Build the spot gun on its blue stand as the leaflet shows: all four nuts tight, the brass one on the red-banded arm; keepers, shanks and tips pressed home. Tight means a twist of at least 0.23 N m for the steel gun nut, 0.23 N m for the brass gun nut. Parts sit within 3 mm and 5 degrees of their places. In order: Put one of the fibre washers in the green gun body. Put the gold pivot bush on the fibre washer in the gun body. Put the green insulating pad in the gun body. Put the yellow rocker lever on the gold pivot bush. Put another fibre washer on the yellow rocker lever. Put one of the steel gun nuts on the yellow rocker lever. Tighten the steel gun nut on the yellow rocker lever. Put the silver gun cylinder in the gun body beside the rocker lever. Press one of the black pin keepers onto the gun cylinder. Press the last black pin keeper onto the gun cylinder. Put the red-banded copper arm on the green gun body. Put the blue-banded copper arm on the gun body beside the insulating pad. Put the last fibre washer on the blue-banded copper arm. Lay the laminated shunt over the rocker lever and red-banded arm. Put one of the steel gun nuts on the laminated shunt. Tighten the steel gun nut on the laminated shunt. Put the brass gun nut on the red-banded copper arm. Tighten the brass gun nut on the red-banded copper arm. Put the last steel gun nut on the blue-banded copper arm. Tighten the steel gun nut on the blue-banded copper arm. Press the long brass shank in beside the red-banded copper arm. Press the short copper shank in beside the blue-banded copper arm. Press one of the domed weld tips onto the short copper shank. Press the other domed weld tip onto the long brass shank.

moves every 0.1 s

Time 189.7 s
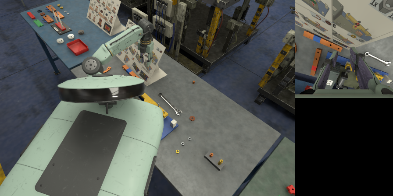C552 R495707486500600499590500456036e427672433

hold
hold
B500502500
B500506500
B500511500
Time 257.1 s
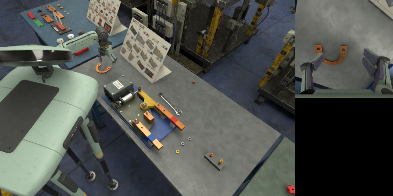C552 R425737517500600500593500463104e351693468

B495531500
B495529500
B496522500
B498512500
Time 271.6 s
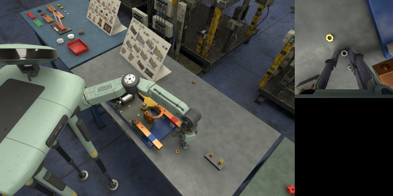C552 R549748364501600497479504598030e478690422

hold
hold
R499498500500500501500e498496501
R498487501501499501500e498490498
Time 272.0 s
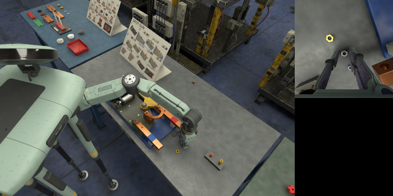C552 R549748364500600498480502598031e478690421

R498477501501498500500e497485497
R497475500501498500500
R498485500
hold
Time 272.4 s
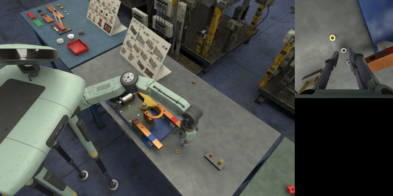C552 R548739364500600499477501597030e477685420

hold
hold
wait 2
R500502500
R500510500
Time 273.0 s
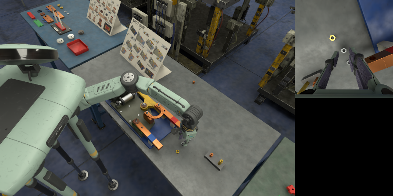C552 R548740364500600499477501597030e477685420

R500519500501501500500
R500521500
R500516500
R500509500
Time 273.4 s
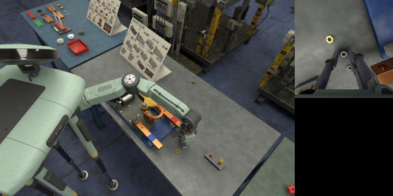C552 R548748364500600500478500598030e478689421

hold
hold
R500500500
R500500500500500500477
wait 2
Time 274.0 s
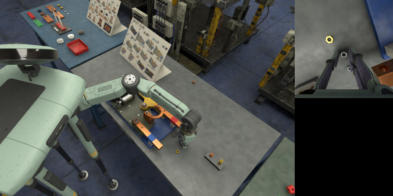C552 R548748364500600500478500598025e478689421

hold
hold
hold
hold
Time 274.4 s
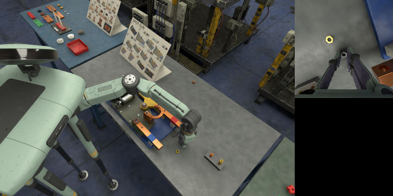C552 R548748364500600500478500598016e478689421

hold
R500498500500499500500
R500487500500497500500
R499472501500493500500e497484497
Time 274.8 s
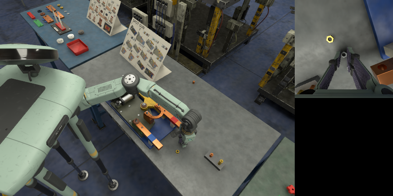C552 R548747364500600500477500597016e478688421

R494459505500486500500e493476501
R488451510500479500500e489472508
R477454518500475500500e483471521
R468461524500473501500e480478533
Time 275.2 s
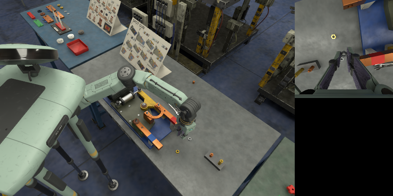C552 R542726368501600500450500586016e472676425

R460470531500473501500e476485543
R456479534500473501500e474493547
R453486536500473501500e471497548
R453490537500473502500
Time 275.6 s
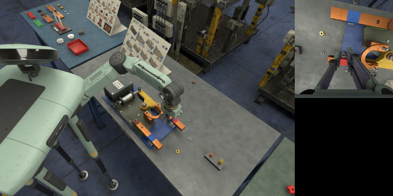C552 R524716382501600500420501560016e461672445

R452493538500473502500e463496544
R453496536500474502500e464504542
R459501532500476501500e466505535
R466507526500480501500
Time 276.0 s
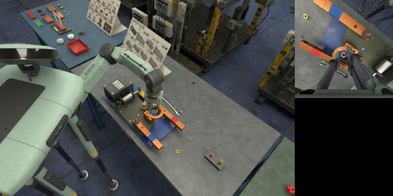C552 R504714397501600500403501525016e444672463

R478513517500487502500
R489517509500493501500
R496512503500497501500
hold
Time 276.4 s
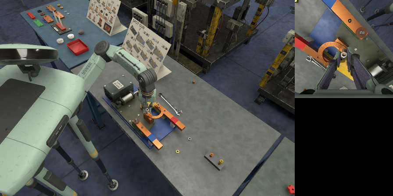C552 R498720402500600500401500511016e438674468

R500500500
hold
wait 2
R500501500
R500504500499499499500
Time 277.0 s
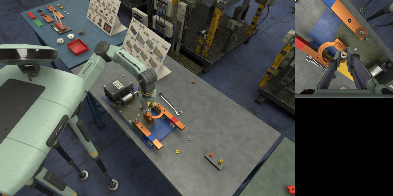C552 R498720402500600500401500511016e438674468

R500506501
R500506501
R500505500
R500505500
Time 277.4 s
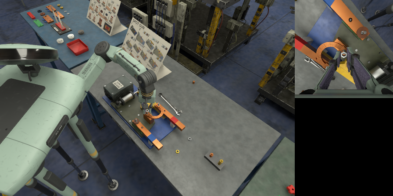C552 R498722402500600499401501510016e438675469

R500506500
R500506500
R500506500
R500505501
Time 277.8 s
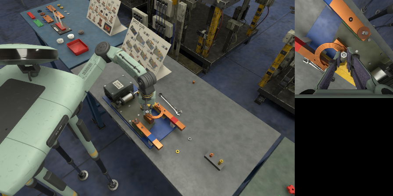C552 R498725402500600499401501511016e438676470

hold
hold
R501502501500522500500
R501502501500544500500e507516502
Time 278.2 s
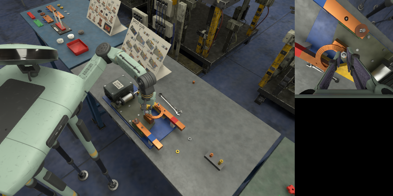C552 R498725402501600499403501523016e439678470

R501502501500553500500
R501502501501552500500
R500502501501554500500e505509500
R500502501500554500500e501501500
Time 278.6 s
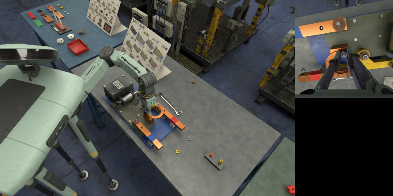C552 R498725402500600499456501590016e442684471

R500502501500552500500e499496499
R500502501501553500500e500498499
R500502501501554500500e501502500
R500502501500553500500e500499500
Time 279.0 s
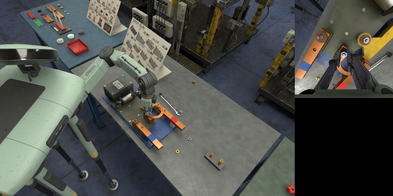C552 R498725402499600499532501595016e442684470

R500502501500554500500e502503500
R500502501501552500500e499498500
R500502502501553500500e500501500
R500502502500554500500e499499500
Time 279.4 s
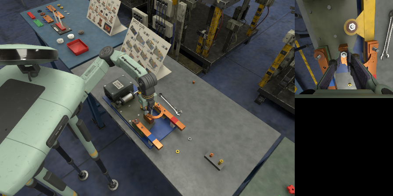C552 R498725402499600500590501543016e442684470

R500502502500553500500e499500501
R500502502500552499500e500503501
R500502502501554499500e498499501
R500502502501552499500e500502501
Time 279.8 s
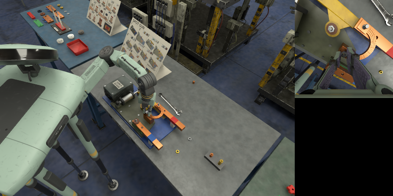C552 R498725402500600500594500467016e442684470

R500502502500552500500e498499501
R501501502500553500500e499501501
R501501502501554500500e499500501
R501501502501552500500e499500501
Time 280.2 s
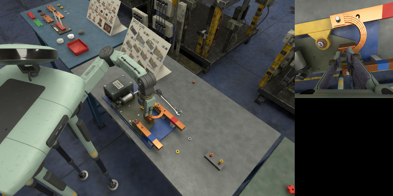C552 R498725402500600500552500415016e442684470

R501501502500553500500e499503502
R501501502500554500500e498499501
R501501502500554499500e500503501
R501501502500549499500
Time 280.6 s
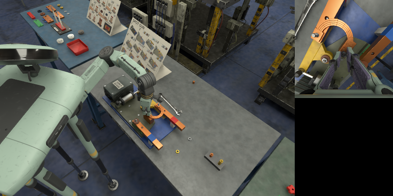C552 R498725402501600500467500405016e442685471

R501501501500532500500
R501501501
hold
hold
R500500500
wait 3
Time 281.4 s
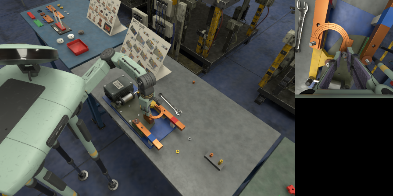C552 R498725402501600500451500413016e443688471

R501500501500500500515
R501500501500500500509
hold
R501500500500496500500
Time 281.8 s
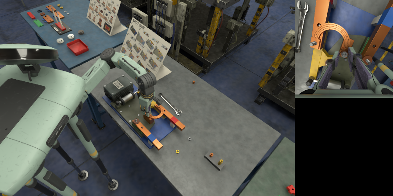C552 R498725402500600500452500413025e443688471

R500499500500475500500
R500499500500454500500e493482499
R500500500500443500500
R500500500500442500500e491477497
